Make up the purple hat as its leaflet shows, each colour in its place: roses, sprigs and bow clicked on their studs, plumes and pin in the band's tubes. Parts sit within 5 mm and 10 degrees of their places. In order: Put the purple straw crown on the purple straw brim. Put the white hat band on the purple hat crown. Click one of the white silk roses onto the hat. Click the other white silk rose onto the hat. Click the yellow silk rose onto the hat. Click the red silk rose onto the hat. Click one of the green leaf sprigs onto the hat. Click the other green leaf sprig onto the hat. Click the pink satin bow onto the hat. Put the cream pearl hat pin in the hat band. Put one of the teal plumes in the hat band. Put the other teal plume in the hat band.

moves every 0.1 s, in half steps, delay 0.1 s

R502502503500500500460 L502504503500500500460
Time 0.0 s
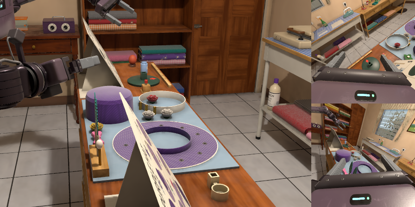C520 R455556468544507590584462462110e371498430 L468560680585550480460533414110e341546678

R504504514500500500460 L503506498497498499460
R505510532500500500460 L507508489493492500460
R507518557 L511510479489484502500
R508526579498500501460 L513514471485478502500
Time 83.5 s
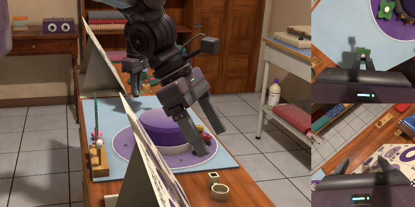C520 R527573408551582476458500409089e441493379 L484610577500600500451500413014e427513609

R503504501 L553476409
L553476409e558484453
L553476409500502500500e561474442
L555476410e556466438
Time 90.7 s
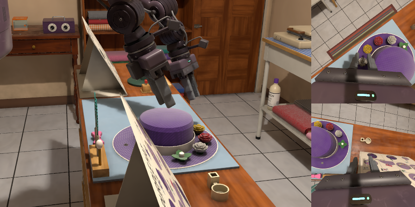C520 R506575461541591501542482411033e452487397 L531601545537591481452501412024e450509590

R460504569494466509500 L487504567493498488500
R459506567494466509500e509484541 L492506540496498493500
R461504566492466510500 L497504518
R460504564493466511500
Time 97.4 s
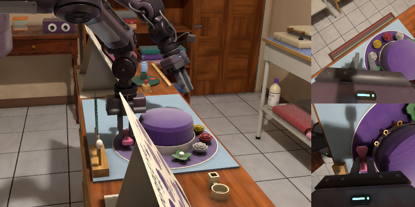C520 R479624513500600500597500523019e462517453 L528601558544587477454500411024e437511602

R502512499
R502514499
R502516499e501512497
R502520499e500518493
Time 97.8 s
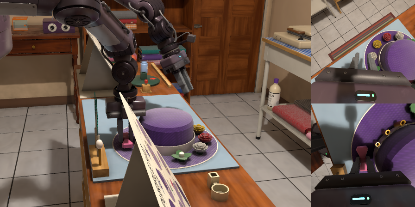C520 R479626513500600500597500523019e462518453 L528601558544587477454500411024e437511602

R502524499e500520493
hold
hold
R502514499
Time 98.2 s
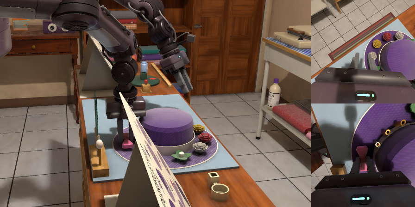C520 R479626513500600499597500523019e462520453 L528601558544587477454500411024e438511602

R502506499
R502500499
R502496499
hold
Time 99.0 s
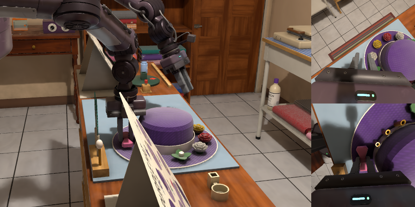C520 R479625513499600499597501523019e462520452 L528601558544587477454500411024e437511602

R504504500
R504508500502500499510
R502508499502500499509
R502508499
R502506499500500500500
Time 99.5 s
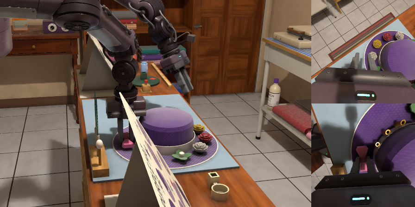C520 R479626513500600500597500523019e462520452 L528601558544587477454500411024e437511602

hold
hold
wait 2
R503486501 L503502498500500500508
R503468498500502500500
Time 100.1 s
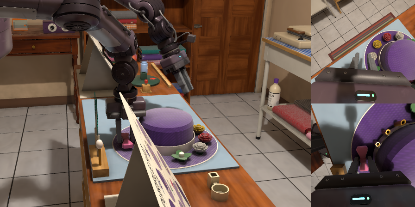C520 R479626513500600500597500523028e462520452 L528601558544587477454500411024e437511602

R510462478502506499500
R517466455506510499500 L502504499
R533472435513518499500
R546480422515524498500 L501502495
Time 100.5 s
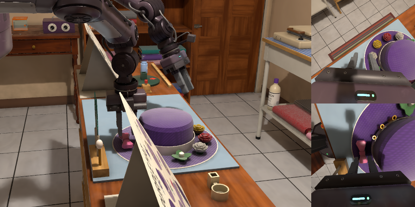C520 R480618509501600502598498519028e464515444 L528601558544587477454500411032e437511602

R555478429517528497500 L499498482500496500500
R556472445520530497500 L492492467499490503500
R559468455520530497500 L482486448499486503500
R560468461517530497500 L475482428499482503500
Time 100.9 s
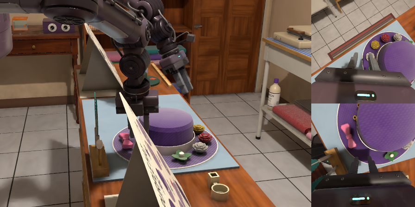C520 R491612494505599515600495498028e465512421 L527600554545587478457500410032e438510602

R560468464517530497500 L469480418500478504500
R561466465518530496500 L466480413500476504500e528478473
R562466467518530496500 L462484411500474504500e536480464
R560464468518530496500 L459486413500474504500
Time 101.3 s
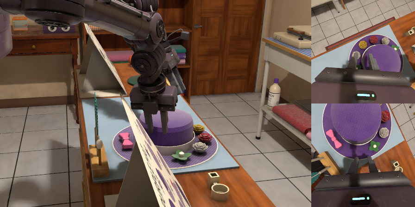C520 R504603485513596526596494474028e462511407 L520595537545588485472498404032e442508597

R561464470518530496500 L453490416500476504500
R561466470518530496500 L452494417500476504500
R558468472517530497500 L447500417500474504500
R552472473515526498500 L446502418500474504500
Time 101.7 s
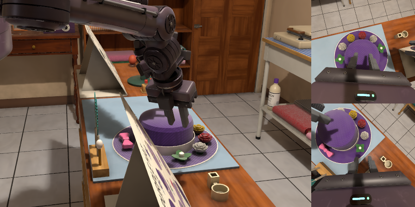C520 R517595478523591535587496451028e458512398 L509592518545589494491498400032e452506586

R540480481512518497500 L444504419500476504500e544478410
R526488489508512498500 L444504419500476504500e538452390
R514494496 L442504420500474504500e528442377
R506502499500502500500 L441504423500474504500e514442370
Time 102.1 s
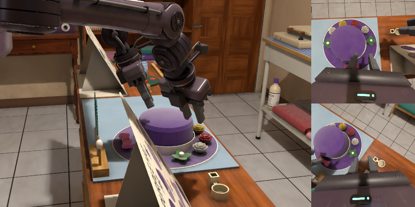C520 R526589473531587539579500439028e456512394 L496592499543590503510498400032e462501565

R504504502 L441504423499474505500e498442370
L440504424499474505500e485450371
R502502503 L435508427500474504500e480472379
L433514436500474504500e477488392
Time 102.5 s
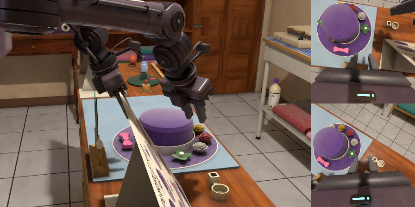C520 R526589473531587539578500438028e456512394 L482592482538592511529499404032e462490536

L433528463498478504500e478498422
L440542494499484503500e490514452
L464544506499492503500e498520473
L487536506
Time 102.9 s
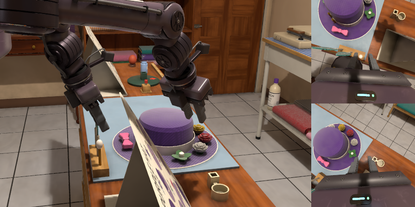C520 R526589472531587539578500438028e456512394 L468596473535592517544500410032e459490519

L499522503
hold
hold
hold
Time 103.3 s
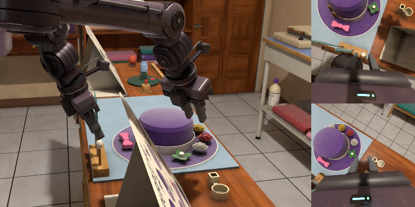C520 R526589473531587539578500438028e456512394 L465602474533593517546500411032e459493517

hold
hold
R503504505 L502502503
R504506507 L503502505
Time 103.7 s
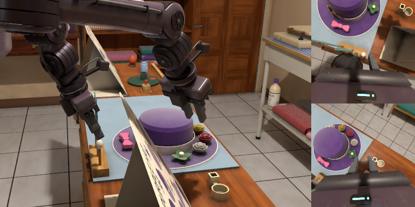C520 R526589473531587539578500438028e456512394 L465602474533593517546500411032e459493517

hold
hold
hold
L504514502
L504526502
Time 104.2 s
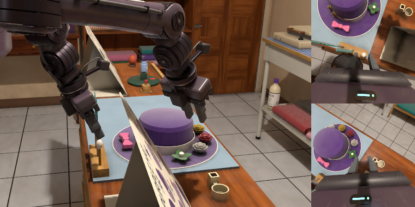C520 R526589473531587539578500438028e456512395 L465602474533593517546500411032e459493518

L505530501
L505530501
L507528503
L504522502500498500476
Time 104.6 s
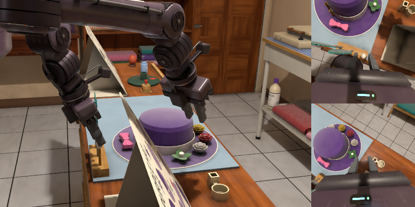C520 R526589473531587539578500438028e456512395 L465607474533593517546500411032e459496516

L504514502
L504508502e504512502
hold
hold
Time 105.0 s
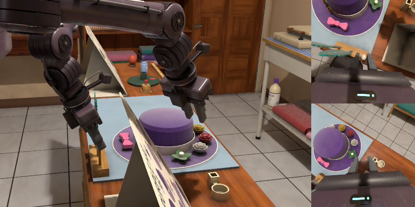C520 R526589473531587539578500438028e456512395 L466610474533593518546500411016e460499516

hold
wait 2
L501488502
L501470502
L503460501
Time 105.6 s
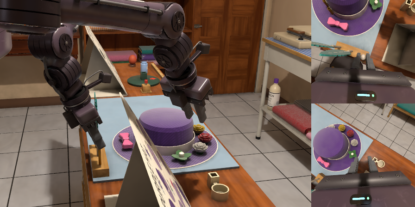C520 R526589473531587539578500438028e456512395 L466609474533593518546500411016e460499517

L504456502500502500500
L512456500500510500500
L521460499501520502500
L531468500500526500500
